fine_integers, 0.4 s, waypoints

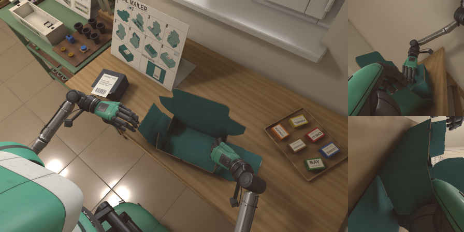R 585 -113 22, 64 27 -71, -28 95 11, 0, tips 15 41 124, 20 54 125, 5 55 125, -13 57 122, -27 60 109. L 401 195 104, 20 -60 -78, -22 74 -63, 63, tips 15 -8 124, 21 -85 125, 4 -86 125, -13 -86 122, -27 -87 110. Base. Camera 257 -258 870, 33 39 -86, 66 -75 -9
58479,-11273,2183,-2942,23650,2648,0,1514,4117,12432,2029,5356,12497,493,5464,12454,-1285,5655,12166,-2698,6011,10939,40149,19479,10406,-4214,28281,-10009,6292,1502,-765,12439,2080,-8545,12521,406,-8568,12500,-1256,-8613,12181,-2733,-8658,10996,0,0,0

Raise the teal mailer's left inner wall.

58543,-11356,1843,-2913,23712,2631,8,2200,6022,11636,1980,4346,12090,500,4619,12067,-1228,5519,12096,-2704,6046,10942,34233,11380,8004,-4573,28857,-8597,6292,1474,-731,12459,2093,-8594,12581,405,-8628,12522,-1255,-8630,12182,-2832,-9003,10858,-4,10,-2
